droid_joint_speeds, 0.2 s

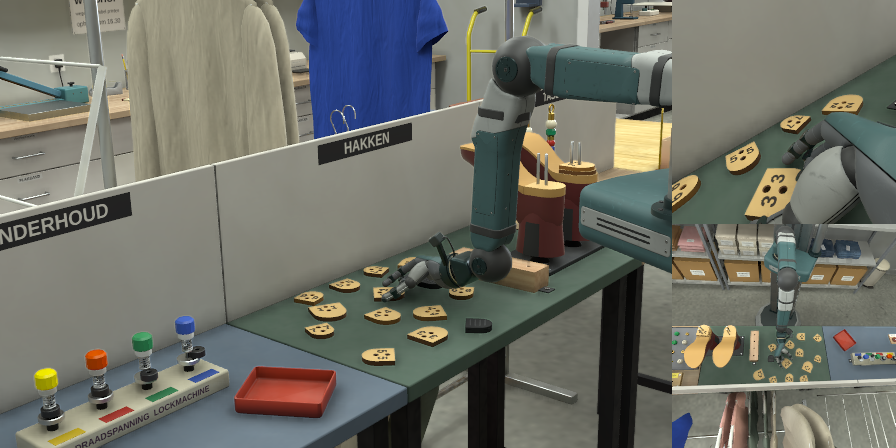R joints -23 77 99 -63 71, 611 275 816, 38 78 -50, 90 -44 0, 45, tips 15 5 125, 15 87 125, 6 43 74. Torso joints 738. Base. Camera -924 1005 1440, 89 -36 -28, -39 -92 -4

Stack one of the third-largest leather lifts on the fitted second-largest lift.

[0.00, 0.05, -0.05, 0.00, 0.00, 0.58, 0.000, 0.000, 0.000, 0.000, -0.009, 0.000, 0.000, 0.000, 0.000, 0.000, 0.000, 0.000, 0.00]
